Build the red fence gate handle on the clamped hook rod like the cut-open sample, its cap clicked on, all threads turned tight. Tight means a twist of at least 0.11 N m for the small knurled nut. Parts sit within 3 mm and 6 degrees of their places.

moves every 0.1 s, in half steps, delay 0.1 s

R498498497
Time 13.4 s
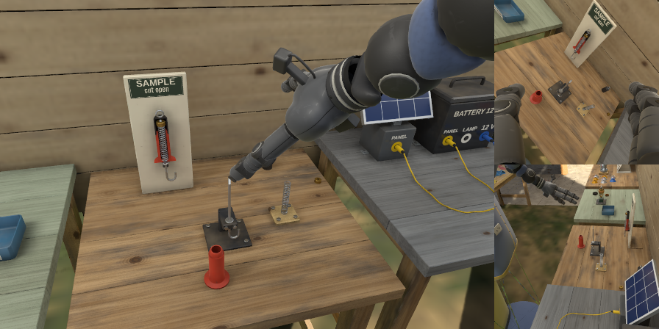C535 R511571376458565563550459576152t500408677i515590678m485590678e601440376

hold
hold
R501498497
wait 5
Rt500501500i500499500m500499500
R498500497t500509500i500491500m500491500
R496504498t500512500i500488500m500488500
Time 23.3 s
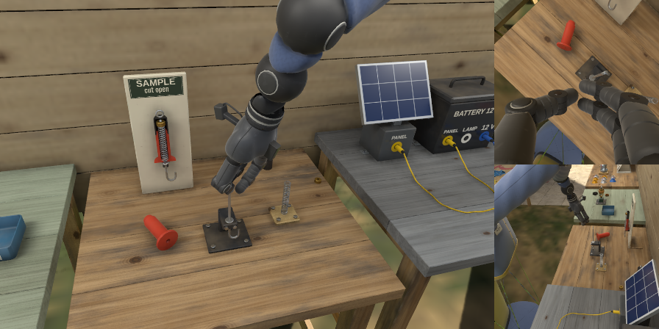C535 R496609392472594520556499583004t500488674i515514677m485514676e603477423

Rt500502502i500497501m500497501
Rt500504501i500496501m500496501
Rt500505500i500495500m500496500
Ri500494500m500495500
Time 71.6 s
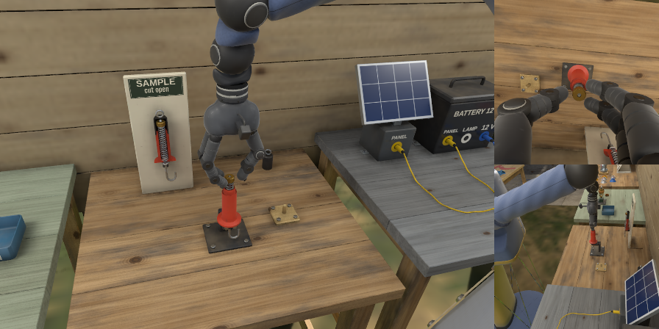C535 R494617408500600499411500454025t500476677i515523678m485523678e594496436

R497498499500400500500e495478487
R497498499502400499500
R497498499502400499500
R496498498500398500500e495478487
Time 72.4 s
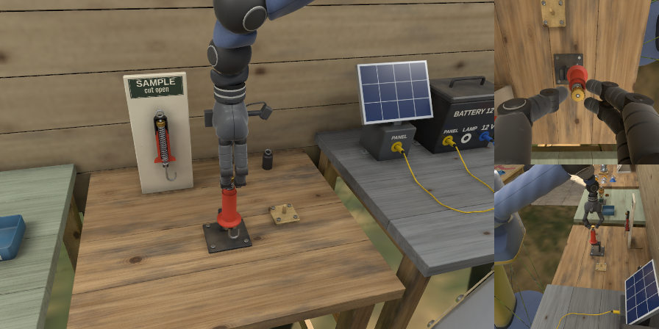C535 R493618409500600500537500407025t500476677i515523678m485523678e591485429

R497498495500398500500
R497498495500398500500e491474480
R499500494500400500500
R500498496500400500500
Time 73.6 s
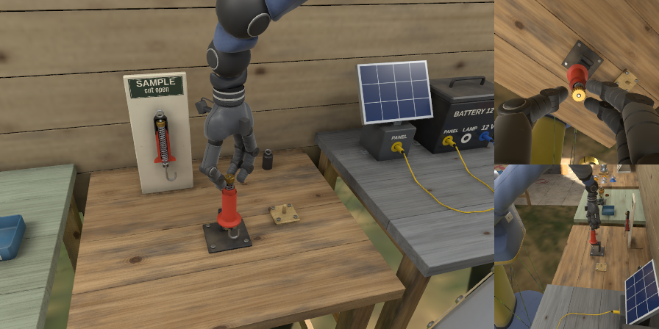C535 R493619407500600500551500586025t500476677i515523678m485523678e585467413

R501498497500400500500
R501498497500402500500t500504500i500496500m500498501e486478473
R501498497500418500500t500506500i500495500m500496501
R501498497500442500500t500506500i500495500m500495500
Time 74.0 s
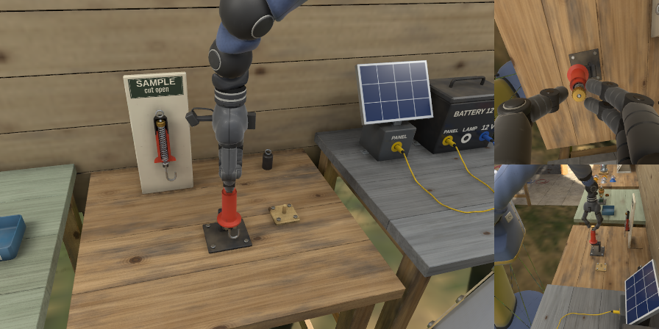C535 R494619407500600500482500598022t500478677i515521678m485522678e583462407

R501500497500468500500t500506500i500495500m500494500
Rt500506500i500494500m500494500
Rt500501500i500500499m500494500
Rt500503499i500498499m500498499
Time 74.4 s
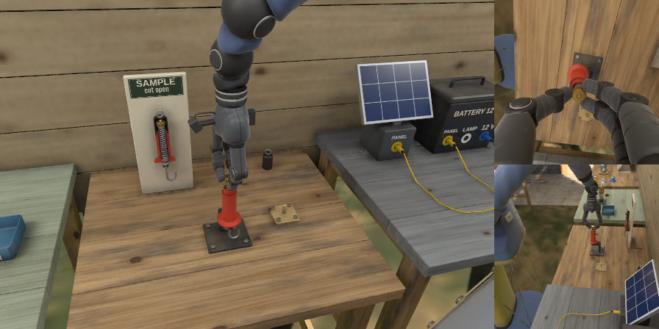C535 R494619407500600500462500593012t500483678i515517679m485516679e582461406

R498498497500504500500t500506497i500495498m500497498
R498498497500526500500t500509496i500492498m500496498
R498498497500556500500i500493498m500495498
R496498498500580500500t500508497e508522525
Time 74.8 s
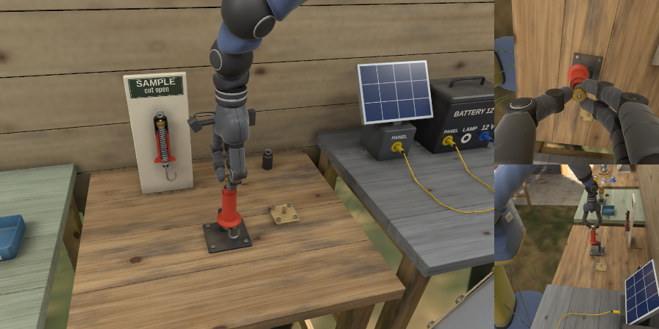C535 R494619407500600500475500597010t500484677i515517678m485515678e583463409

R497498499500594500500
R496496498500600500500t500509497i500493498m500495498
R497498499500602500500t500510496i500492497m500494498
R497498499502602499500t500511496e507530528
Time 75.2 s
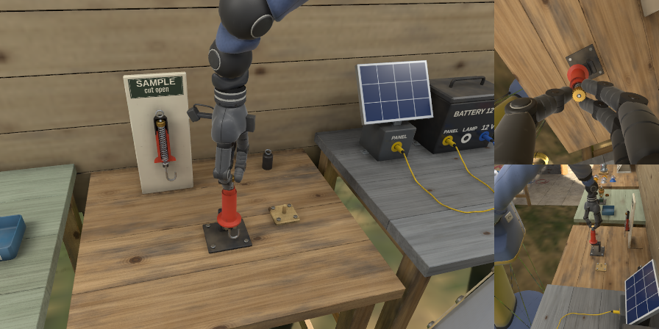C535 R493619407500600500533500594010t500484677i515517678m485515678e585467413

R498498501502602499500
R497498499502602499500e506528526
R500498500500602500500
R500498500500602500500e509530527
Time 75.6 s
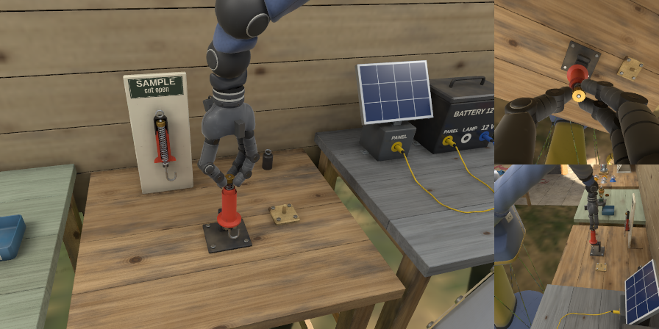C535 R493619408500600500592500539009t500484677i515516678m485514678e587475420

R500498500500602500500
R502498499502602499500
R502498499502600499500e509530523
R503498501500600500500
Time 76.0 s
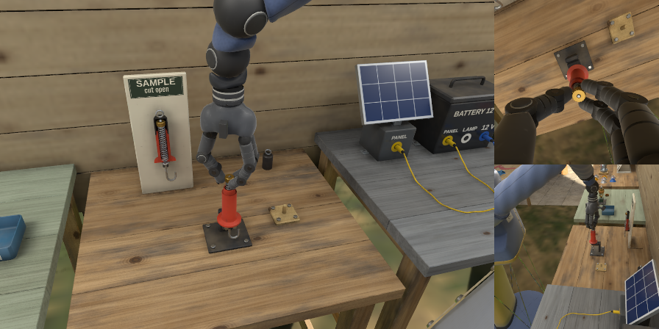C535 R493619408500600500594500466009t500483677i515516678m485514678e589481425

R504498500500602500500e509530523
R503498498500602500500
R503498498500602500500e507528519
R503498498500602500500
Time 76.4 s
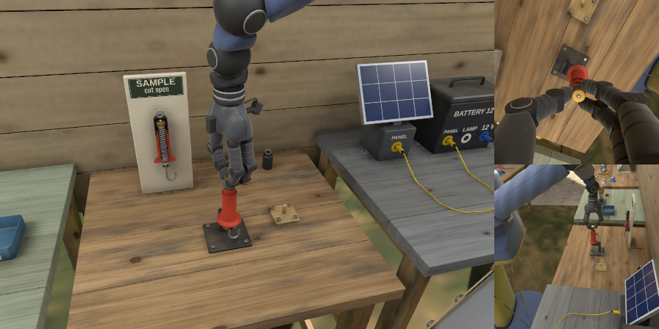C535 R493619409500600500554500416009t500483677i515516678m485514678e591485429

R504498495500602500500
R504498495500602500500e504530519
R504498495499600498500
R503498494499600498500
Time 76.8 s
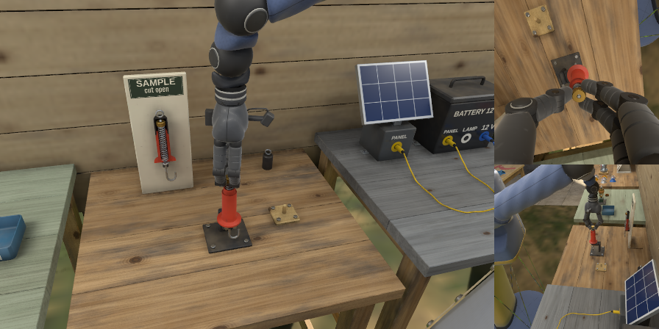C535 R494619409500600500474500403009t500484677i515516678m485515678e593492434

R503498494500600500500e505530516
R503498494500600500500
R500498493500598500500e503526512
R500498493500598500500
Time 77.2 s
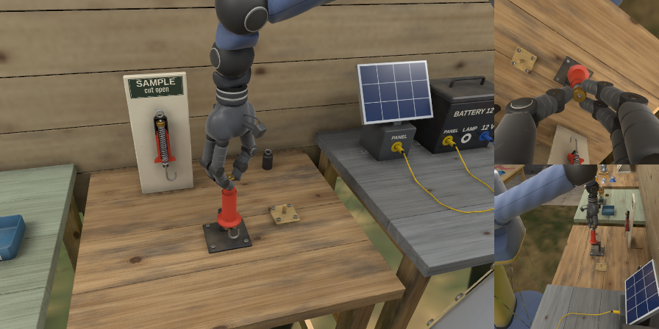C535 R494619409500600499416499446009t500484677i515516678m485515678e594498437

R500498493500598500500e499524510
R499498494500596500500
R498498492500596500500
R498498492500596500500t500509497i500493498m500495498e499524510
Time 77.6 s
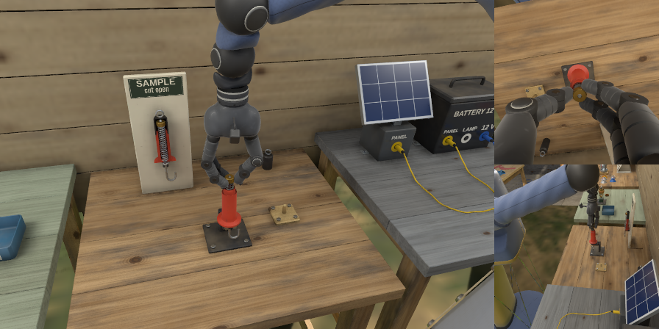C535 R494619408500600500401500513009t500484677i515517678m485515678e595503439

R497498495500590500500t500504498i500497499m500498499e497488495
R497498495500578500500t500499500i500501500m500501500e497478490
R498498497500536500500t500498500i500502500m500502500
R499500498500486500500t500497500i500503500m500503500
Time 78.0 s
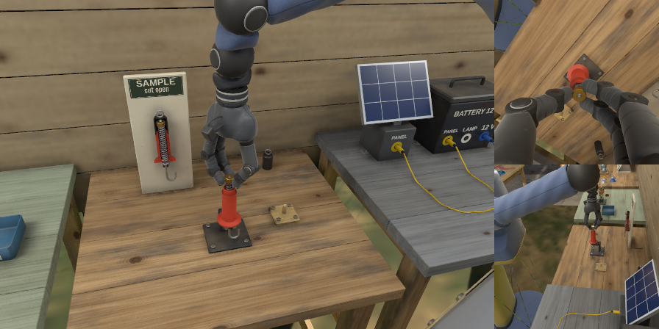C535 R494619407500600500426500567012t500483677i515518678m485516678e594501438

R500498500500444500500t500496500i500504500m500504500e501490495
R499498498500416500500t500493500i500506500m500507500
R499496498500404500500t500495500i500503500m500504500e501478490
R499496498500404500500t500498499i500501500
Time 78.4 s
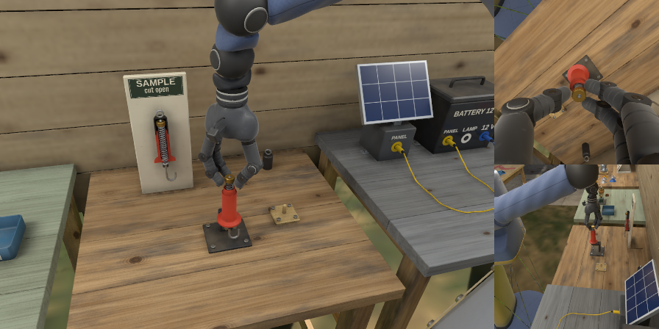C535 R494619408500600500404500528023t500477677i515523678m485521678e594497436

R500496500502402499500
R500498500500400500500e497478488
R500498500500400500500
R497498499500404500500e498494497
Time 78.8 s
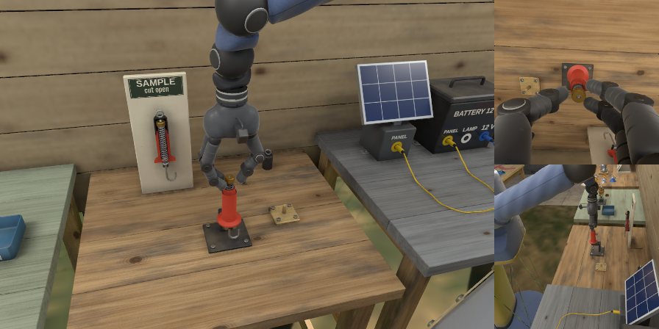C535 R494619408500600499409500458024t500476676i515523678m485522678e593492433

R497498499502406499500
R497498499500408500500
R496496498500406500500e495480487
R496498498500402500500
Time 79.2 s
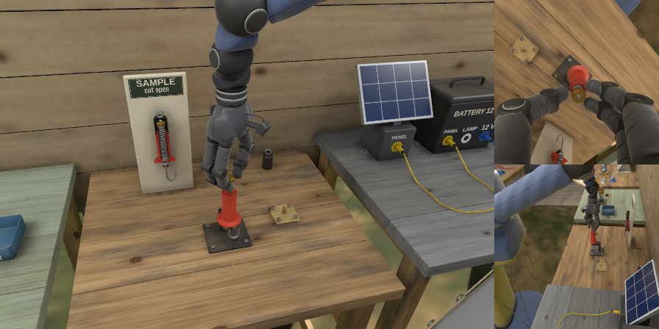C535 R494619409500600499457499410024t500476676i515523678m485522678e592489432

R496498498502400499500e490474483
R496496498502398499500
R498496497500398500500e492474482
R498498497500398500500
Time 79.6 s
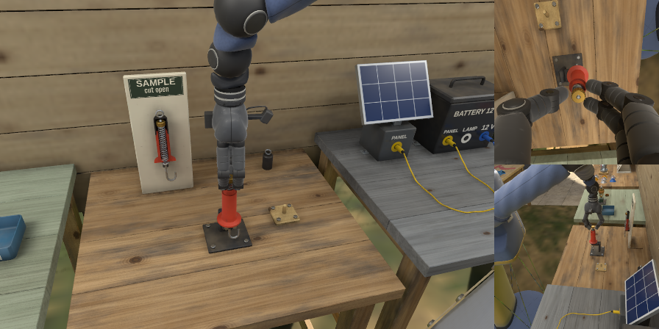C535 R493619409500600500529500404024t500476676i515523678m485522678e590483427

R498498497500400500500e491476480
R497498495500400500500
R497496495500398500500e490474478
R499498494500398500500
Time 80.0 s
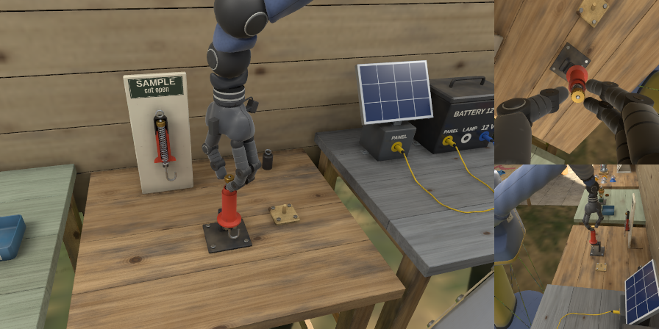C535 R493619408500600500586500448024t500476676i515523678m485522678e588477423

R499496494500398500500e489474477
R500498496500400500500
R500496496500400500500e487474475
R500498496500398500500
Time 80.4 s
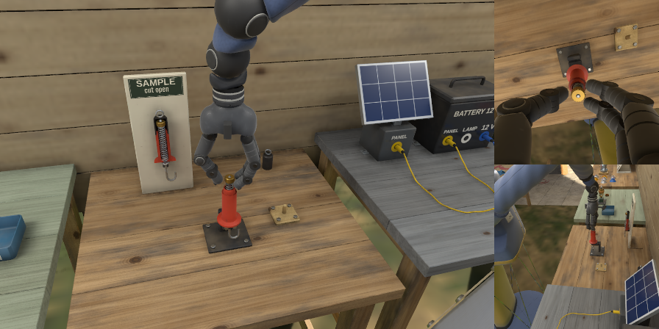C535 R493619408500600500598500519024t500476676i515523678m485522678e586471417

R500498496500398500500
R501498495500400500500e488474472
R502498496500400500500
R500496496500398500500
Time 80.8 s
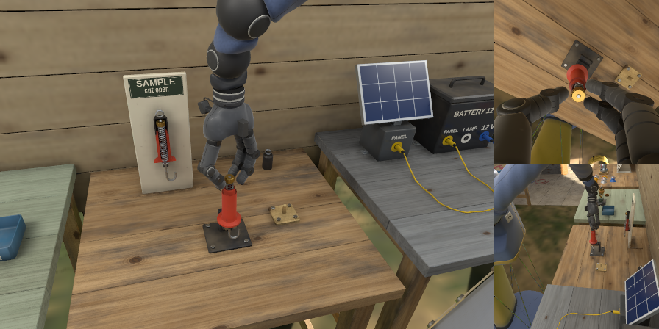C535 R493619407500600500559500581024t500476676i515523678m485522678e583465411

R501498497500398500500e486478473
R501496497500398500500
R502498496500410500500t500504500i500494500m500495500
R502498499500430500500
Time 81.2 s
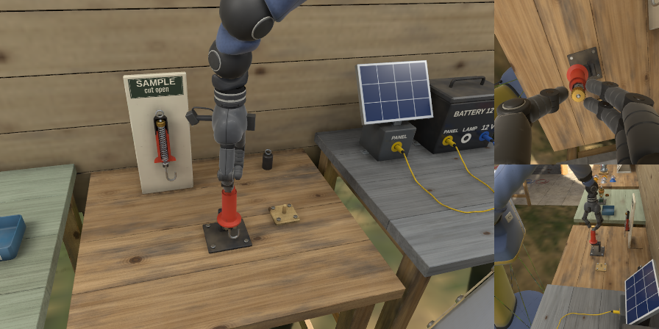C535 R493619407500600500490500599024t500476676i515523678m485522678e581460404

R502498499500454500500t500504500i500494500m500495500
Rt500504500i500494500m500495500e493496492
Rt500504500i500499499m500495500
R500498496500500500500t500499500m500495500
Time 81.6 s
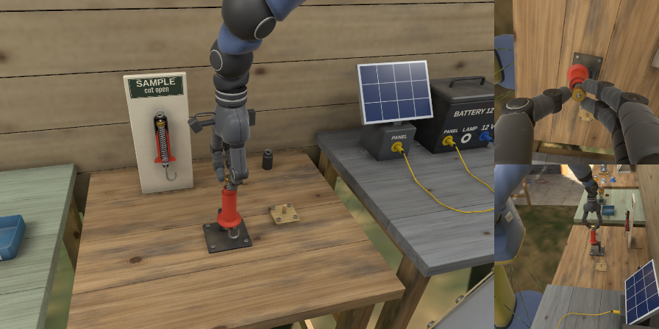C535 R494619408500600500463500593013t500481677i515517679m485516678e580458402

Rt500501500i500498499m500499500
Rt500504499i500494499m500498499
R498498497500514500500t500506498i500493498m500496498
R497498495500542500500i500493498m500495498
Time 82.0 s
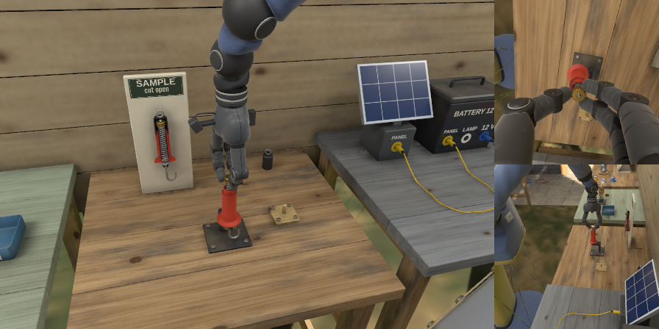C535 R494619407500600500463500593012t500482677i515517678m485515679e580458402

R497498495500568500500t500506498i500493498e522542552
R496498498500586500500m500494498
R497498499500596500500t500507497i500491497m500493497
R496498498502600499500t500508497
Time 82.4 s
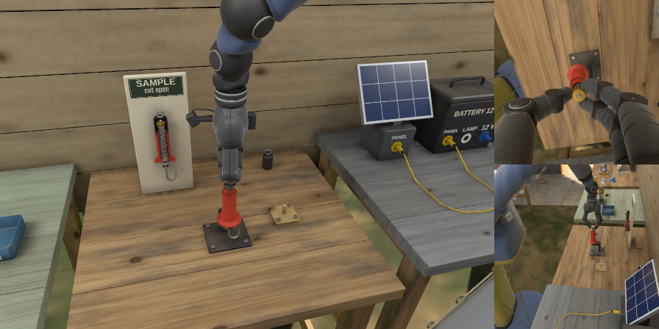C535 R494619407500600499514501599010t500482677i515516678m485513678e584466412

R496498498502600499500m500495498
R496498498500600500500
R497498499501602502500e512534532
R498498501501602502500
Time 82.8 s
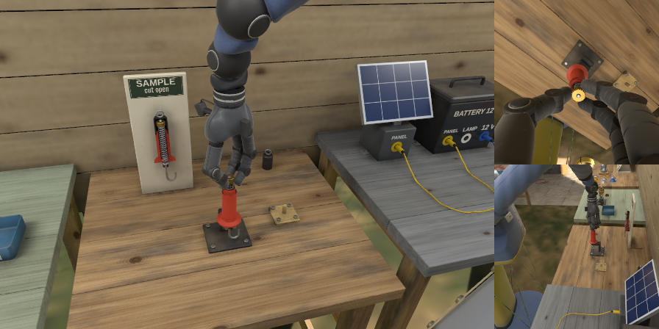C535 R493619407500600500577500564009t500483676i515516678m485513678e587473418

R497498499500602500500e506532526
R498498501500602500500
R498498501500602500500
R500498500500602500500e507530524
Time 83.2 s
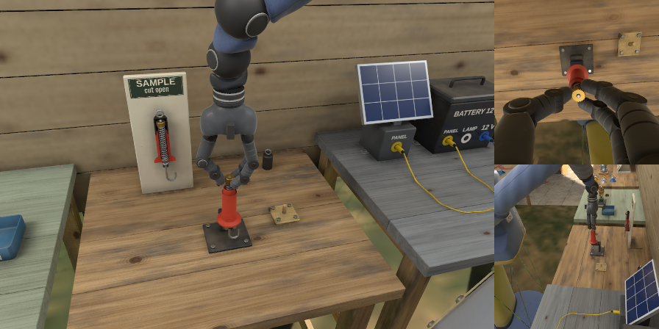C535 R493619408500600500600500495010t500482677i515515678m485513678e589479424

R501498502500602500500
R503498501500600500500
R503498501500600500500e508532521
R503498501500602500500
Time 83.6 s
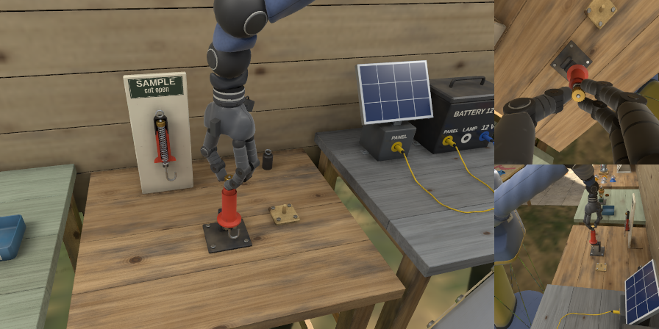C535 R493619408500600500570500429010t500482677i515515678m485513678e591485429

R503498498502602499500
R503498498500602500500e504528519
R503498498500602500500
R505498497500600500500e504520511
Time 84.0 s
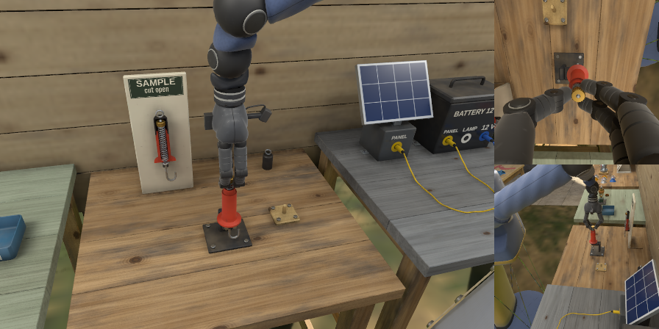C535 R493619409500600500503500400010t500483677i515515678m485513678e593491432

R505498497499596498500e503510505
R504498495500592500500
R503498494500592500500e503522512
R503498494500594500500
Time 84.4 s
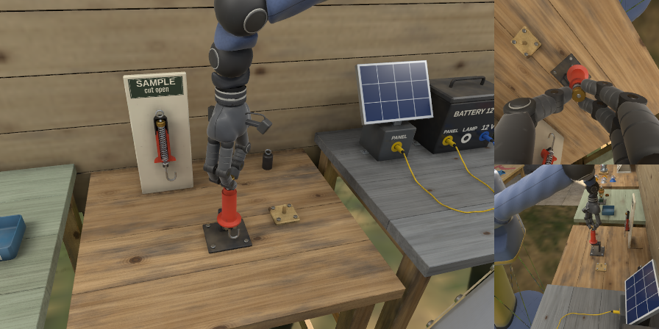C535 R494619409499600500438500421009t500483676i515515678m485513678e594494434

R503498494500596500500
R503498494500598500500e504526514
R500498493500598500500
R500498493500596500500e500526512
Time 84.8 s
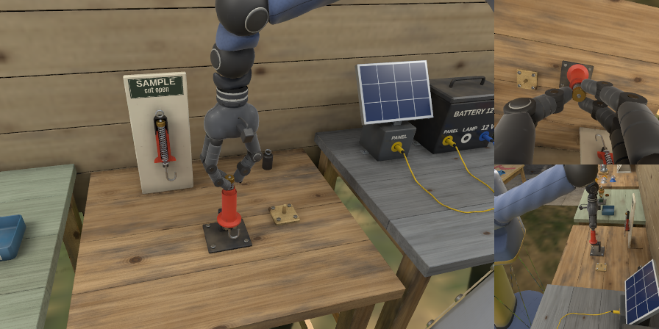C535 R494619408499600500402499480009t500483676i515516678m485514678e594499437

R500500493500596500500
R500498493500596500500t500506497i500493497m500496498e501520509
R499498494500588500500t500502499i500497499m500498499e496488493
R499498494500574500500t500499500i500501500m500501500e497480490
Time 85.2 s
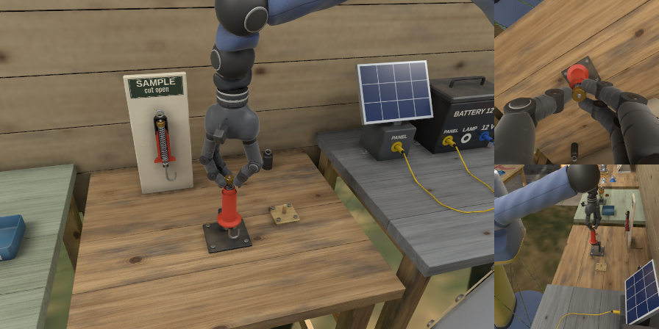C535 R494619408499600500412499548010t500483676i515516678m485514678e594501438

R499498494500530500500t500498500i500502500m500502500
R500498496500482500500t500497500i500503500m500503500
R499498498500440500500t500496500i500504500m500504500e499488494
R499498498500416500500t500496500i500505500m500507500
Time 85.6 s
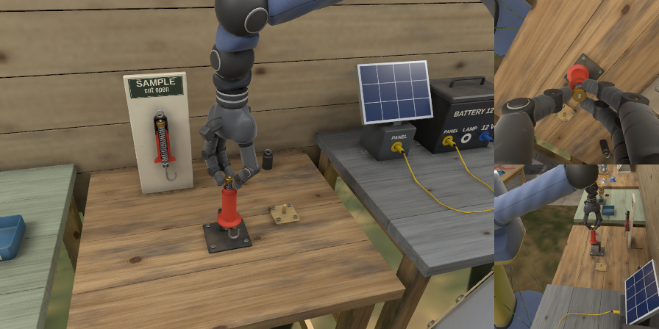C535 R494619408500600500418500557016t500480676i515519679m485517678e594498436

R499498498499404498500t500497500m500507500e498478489
R500498500499400498500i500501499m500504500
R498496501500400500500m500501500e496476486
R498498501500404500500
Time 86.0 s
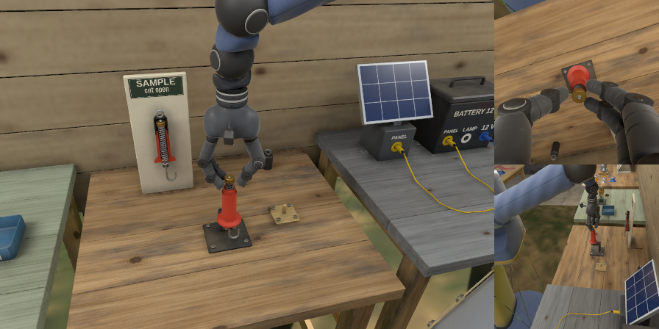C535 R494619408500600499400500490024t500477676i515523678m485523678e593493434

R500498500500408500500m500499500e499498498
R497498499500408500500
R497498499500404500500
R496496498502400499500e491476484
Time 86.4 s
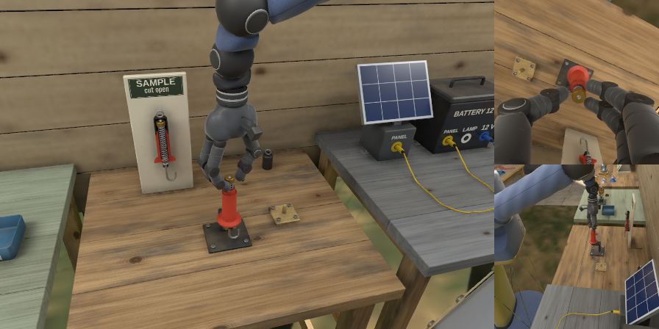C535 R494619409500600499429499429024t500477676i515522678m485523678e593490432

R498498497502398499500e489472481
R496496498500398500500
R497498499500400500500e495476484
R497498499500400500500
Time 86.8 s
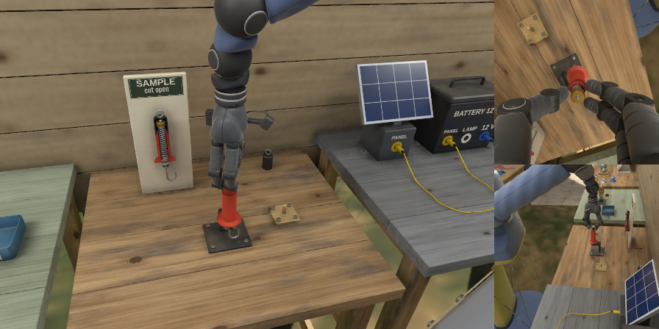C535 R494619409500600499495499400024t500477676i515522678m485522678e591484428

R496498498500398500500e490472478
R497496495500398500500
R497496495500398500500
R497498495500398500500e488474479
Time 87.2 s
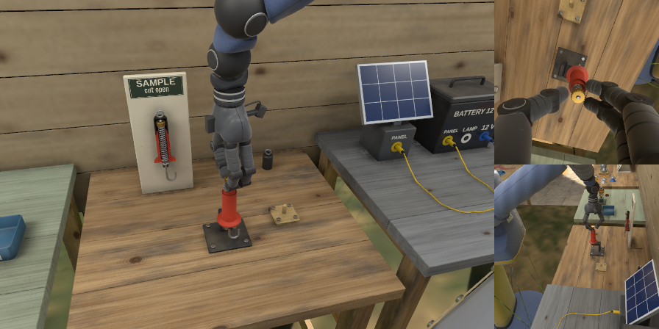C535 R493619408500600500564499423024t500477676i515522678m485522678e589478423

R498498497500400500500
R499496494500400500500
R499498494500398500500e487474475
R500498496501398502500
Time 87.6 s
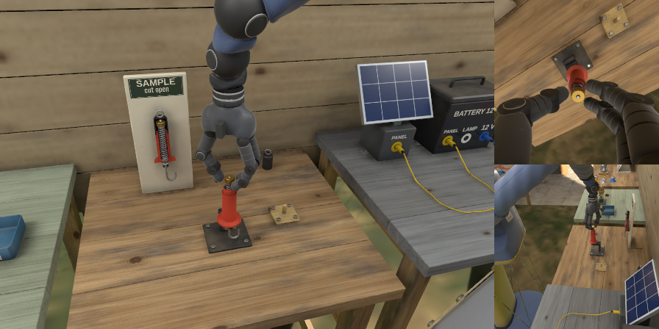C535 R493619408501600500599499486024t500477676i515522678m485522678e586472418

R499498494500400500500
R500496496500400500500e486474473
R500496496500398500500
R501498495500398500500
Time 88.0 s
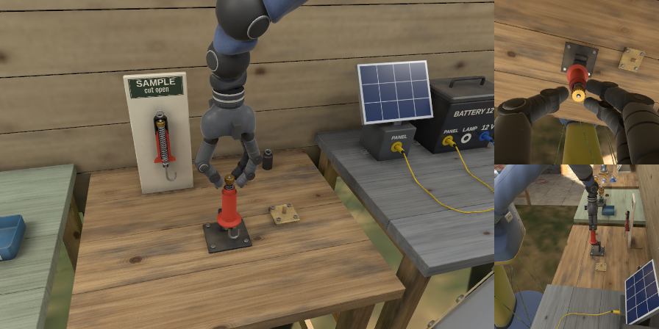C535 R493619408500600500582500557024t500476676i515522678m485522678e583466411

R502498496500398500500e485478471
R501498497500400500500
R502496496500400500500
R502498496500400500500e484478470
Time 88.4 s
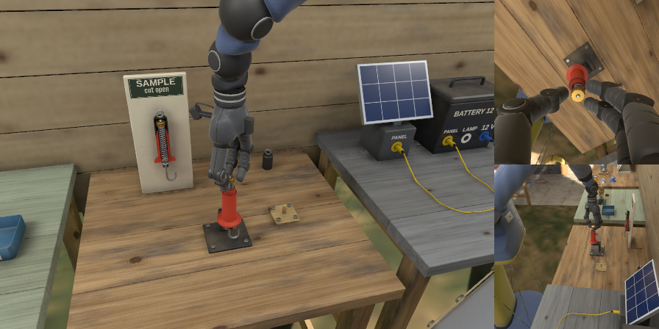C535 R493619407500600500522500597024t500476676i515522678m485522678e580461405

R502496499500412500500t500504500i500496500m500495500e493490488
R501498497500434500500e505510513
R499498498500460500500t500504500i500496500m500495500
R502500499t500504500i500496500m500495500
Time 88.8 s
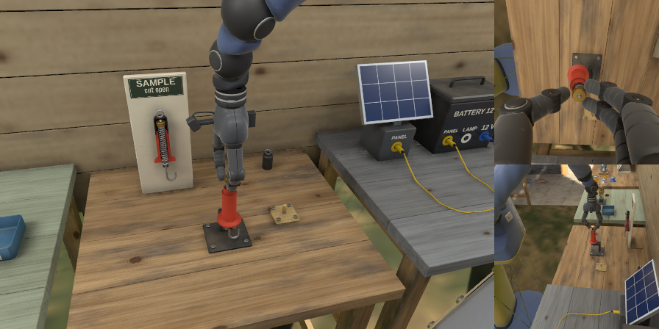C535 R494619407500600500466500594017t500480676i515519678m485518678e580460404

Rt500504500i500496500m500495500
Rt500499500i500501500m500495500
Rt500501500i500499500m500499500
R498498497500518500500t500504499i500497499m500497499
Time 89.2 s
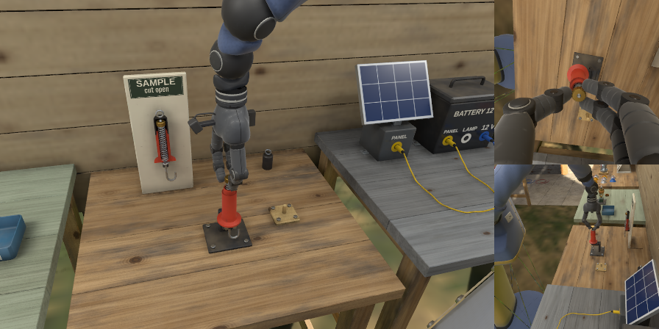C535 R494619407500600500463500593013t500481677i515518678m485515679e580459404

R498498497500546500500t500507498i500494499m500495498
R496498498500574500500
R496498498501592502500t500507497i500495498m500494497
R496498498501600502500t500508497i500494498m500493497
